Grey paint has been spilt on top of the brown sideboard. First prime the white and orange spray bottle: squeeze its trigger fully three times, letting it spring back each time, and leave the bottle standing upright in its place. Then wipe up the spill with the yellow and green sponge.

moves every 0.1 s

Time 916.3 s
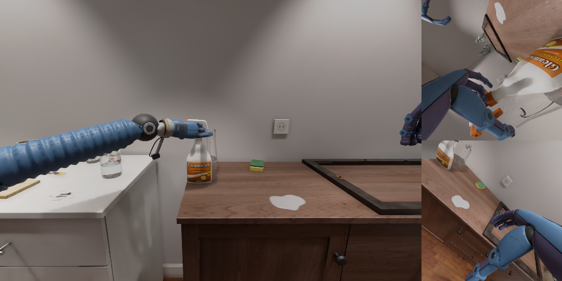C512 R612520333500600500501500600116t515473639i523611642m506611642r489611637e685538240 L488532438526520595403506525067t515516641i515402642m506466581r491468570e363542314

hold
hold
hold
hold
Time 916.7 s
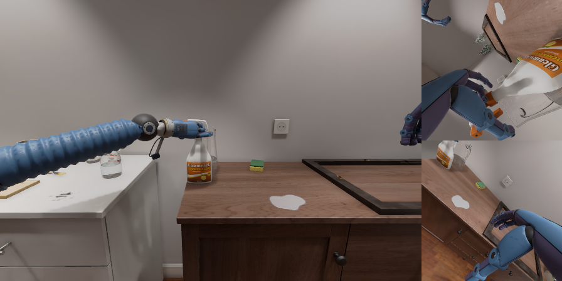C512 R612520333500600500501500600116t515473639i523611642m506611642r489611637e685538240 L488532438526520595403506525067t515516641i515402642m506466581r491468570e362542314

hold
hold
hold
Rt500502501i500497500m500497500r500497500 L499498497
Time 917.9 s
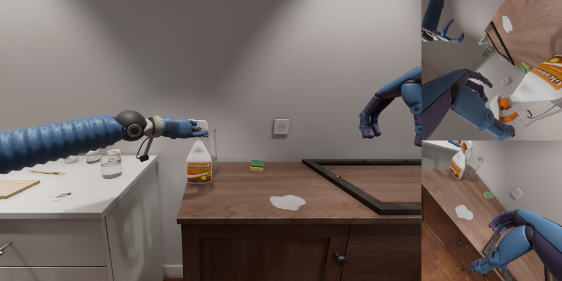C512 R604518356498600494479506598086t515493644i523593642m506595642r490592637e679532256 L483528419526520595403506525067t515516641i515402642m506466581r491468570e352534303

R479493552497486502500t500493498i500495500r500497500 L481482462e477495476
R479493552498486502500t500497499m500495500 L476477466e479497477
R479494551498486501500t500506500 L473474471
R479493551497486501500t500510502i500497500m500498500 L474472477
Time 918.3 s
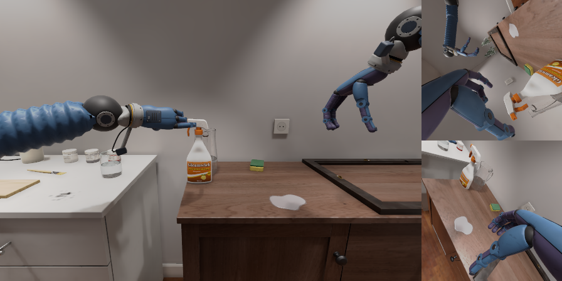C512 R595515379498599488459510590086t515489643i523589642m506589642r490590637e667526276 L472518406526520595403506525067t515516641i515402642m506466581r491468570e342532292

R479494551497486501500t500520503i499490499m500496499e462491546 L478478483
R480498550499487501500t500502498i500500499m500499500e462491542 L484484489
R480502548501487500500t500499499i500501500m500499500 L489488493
R481509546503487499500t500493497i501506501m500502501
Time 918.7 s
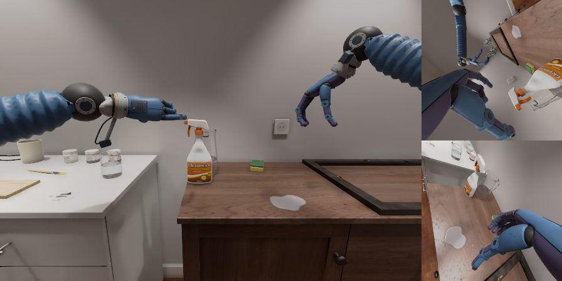C512 R588516398499599485443511581076t515496643i523587642m506588642r490590637e651523294 L467512402526520595403506525067t515516641i515402642m506466581r491468570e338532287

R481516545506487498500m500501500 L499497498
R482522543508488497500i500501500m500501500e472510528
R482525541509488496500e474510524
R482526540510488496500e474512524
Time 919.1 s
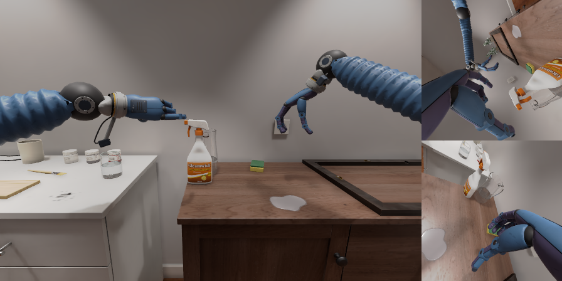C512 R580526421506600497427506568080t515494642i523589642m506589642r490590637e639525306 L466512402526520595403506525067t515516641i515402642m506466581r491468570e338532286

R483529541510488497500e474517524
R483527542510488497500e471515524
R483526541510488496500e469514523 L500497498
R483529541510488496500
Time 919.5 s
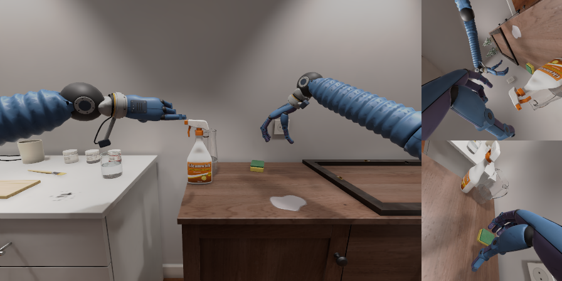C512 R572539440510599512416502554080t515494642i523589642m506589642r490590637e628531316 L466512402526520594403506525067t515516641i515402642m506466581r491468570e337532286

R483528541510488497500
R483527540510488497500
R484526539510488496500 L501498498
R486523535509490497500
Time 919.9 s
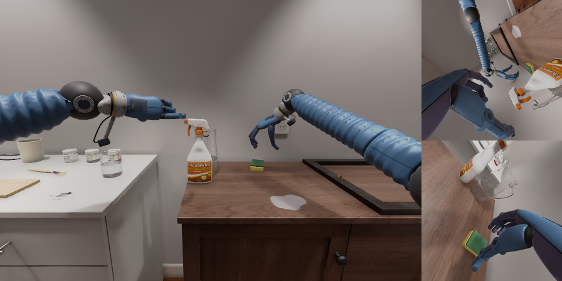C512 R565552459511596527407500538080t515494642i523589642m506589642r490590637e613537325 L466512401526520595403506525067t515516641i515402642m506466581r491468570e338532286

R488519528507492497500e460506516
R492513519505494498500
R496505511504496499500
R499502504
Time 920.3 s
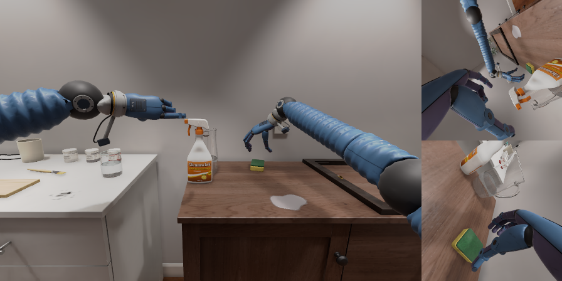C512 R562557467511593534405500530080t515494642i523589642m506589642r490590637e602539329 L466512401526520595403506525067t515516641i515402642m506466581r491468570e338532286

hold
hold
hold
hold
